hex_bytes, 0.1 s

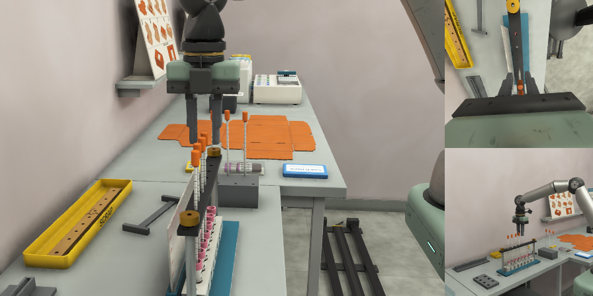R -29 204 719, 0 100 -2, 100 0 -9, 26. Camera 442, 0 30 95, 100 0 0

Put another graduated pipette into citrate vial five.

8FA8037FF800800800C40
